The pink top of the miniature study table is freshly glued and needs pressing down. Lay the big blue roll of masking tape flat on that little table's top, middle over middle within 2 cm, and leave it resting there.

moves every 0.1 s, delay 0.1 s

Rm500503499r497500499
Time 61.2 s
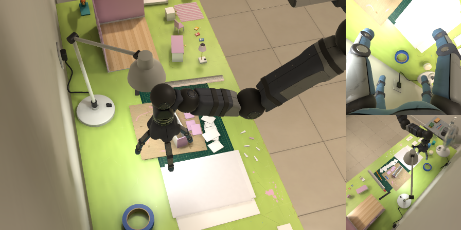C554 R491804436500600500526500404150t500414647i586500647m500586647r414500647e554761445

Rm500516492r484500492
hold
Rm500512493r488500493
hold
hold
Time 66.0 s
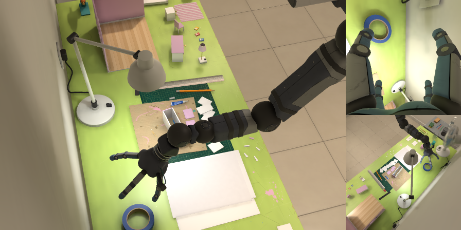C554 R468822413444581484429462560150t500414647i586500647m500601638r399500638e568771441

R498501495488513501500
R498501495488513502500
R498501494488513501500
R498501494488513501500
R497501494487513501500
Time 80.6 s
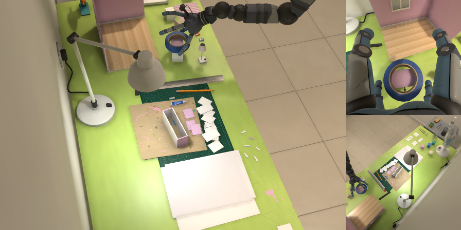C554 R495844607417555506544559567150t500414647i586500647m501602638r398500638e615809598

R512473499
R517467498501500502500
R524464498501500502500
R529463498500501502500
R528469498500501502500
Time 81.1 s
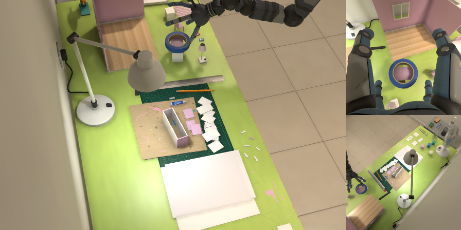C554 R505826606415553506542560568150t500414647i586500647m501602639r398500638e624812598

R524479498500500502500
R513489499
R504497500
hold
hold
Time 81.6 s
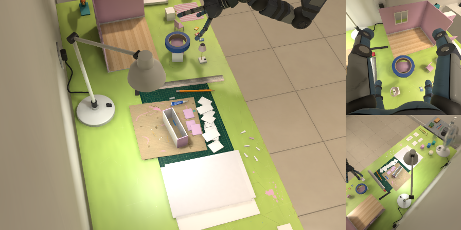C554 R513819606414551507541561568150t500414647i586500647m501602639r398500638e629813597

hold
hold
hold
hold
hold
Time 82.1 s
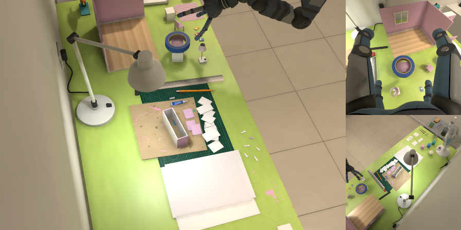C554 R513819606414551507541561568150t500414647i586500647m501602639r398500638e629813597

hold
hold
hold
hold
hold
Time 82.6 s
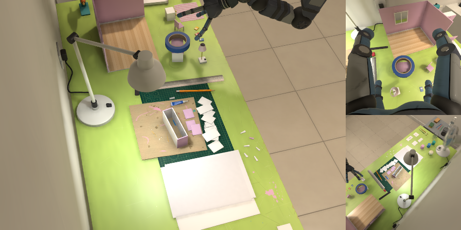C554 R513819606414551507541561568150t500414647i586500647m501602639r398500638e629813597

done
